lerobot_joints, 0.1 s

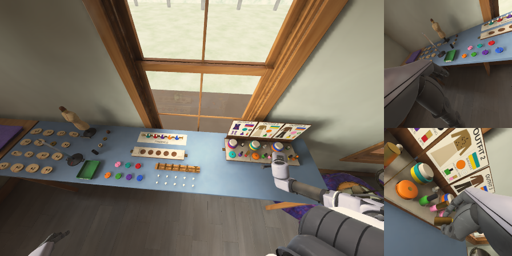R joints -49 51 90 -18 -55 98, 150 -680 88, -24 -35 -91, 57 -81 16, 6, tips 14 32 124, 22 60 125, 5 45 63, -12 42 56, -28 39 51. L joints -13 43 124 28 -68 24, 430 400 239, 0 0 -100, -100 0 0, 96, tips 15 12 123, 26 -105 124, 5 -106 125, -16 -106 122, -40 -102 103. Torso joints 584. Base. Camera 219 -43 908, 47 -35 -81, -59 -81 0
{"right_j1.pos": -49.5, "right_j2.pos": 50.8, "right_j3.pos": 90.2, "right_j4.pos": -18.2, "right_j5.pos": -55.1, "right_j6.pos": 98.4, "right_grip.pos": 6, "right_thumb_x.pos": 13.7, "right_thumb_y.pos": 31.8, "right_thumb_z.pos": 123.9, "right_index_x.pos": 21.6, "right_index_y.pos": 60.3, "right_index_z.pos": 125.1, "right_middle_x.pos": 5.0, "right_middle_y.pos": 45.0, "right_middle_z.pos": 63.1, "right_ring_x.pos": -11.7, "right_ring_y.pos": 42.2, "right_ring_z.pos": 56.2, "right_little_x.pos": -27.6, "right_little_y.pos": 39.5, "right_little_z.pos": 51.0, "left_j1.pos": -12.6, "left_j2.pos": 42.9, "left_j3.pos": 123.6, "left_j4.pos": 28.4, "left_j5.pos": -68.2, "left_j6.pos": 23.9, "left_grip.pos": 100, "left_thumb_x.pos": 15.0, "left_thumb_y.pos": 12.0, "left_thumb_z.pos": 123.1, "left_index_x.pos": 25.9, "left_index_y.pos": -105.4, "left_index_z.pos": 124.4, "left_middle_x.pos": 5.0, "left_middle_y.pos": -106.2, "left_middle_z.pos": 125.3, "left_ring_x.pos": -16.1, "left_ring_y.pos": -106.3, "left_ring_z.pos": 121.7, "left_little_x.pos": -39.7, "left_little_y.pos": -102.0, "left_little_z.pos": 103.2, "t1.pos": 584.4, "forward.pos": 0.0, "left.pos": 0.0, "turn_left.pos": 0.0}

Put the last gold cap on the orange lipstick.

{"right_j1.pos": -47.8, "right_j2.pos": 51.3, "right_j3.pos": 83.3, "right_j4.pos": -21.1, "right_j5.pos": -56.1, "right_j6.pos": 93.9, "right_grip.pos": 0, "right_thumb_x.pos": 18.6, "right_thumb_y.pos": 44.8, "right_thumb_z.pos": 119.9, "right_index_x.pos": 20.6, "right_index_y.pos": 47.7, "right_index_z.pos": 120.5, "right_middle_x.pos": 5.0, "right_middle_y.pos": 44.5, "right_middle_z.pos": 63.1, "right_ring_x.pos": -11.6, "right_ring_y.pos": 42.6, "right_ring_z.pos": 55.7, "right_little_x.pos": -27.6, "right_little_y.pos": 40.4, "right_little_z.pos": 51.0, "left_j1.pos": -12.6, "left_j2.pos": 42.9, "left_j3.pos": 123.7, "left_j4.pos": 28.4, "left_j5.pos": -68.2, "left_j6.pos": 24.0, "left_grip.pos": 100, "left_thumb_x.pos": 15.0, "left_thumb_y.pos": 11.9, "left_thumb_z.pos": 123.1, "left_index_x.pos": 25.9, "left_index_y.pos": -105.4, "left_index_z.pos": 124.4, "left_middle_x.pos": 5.0, "left_middle_y.pos": -106.2, "left_middle_z.pos": 125.3, "left_ring_x.pos": -16.1, "left_ring_y.pos": -106.3, "left_ring_z.pos": 121.7, "left_little_x.pos": -39.7, "left_little_y.pos": -102.0, "left_little_z.pos": 103.2, "t1.pos": 584.4, "forward.pos": 0.0, "left.pos": 0.0, "turn_left.pos": 0.0}
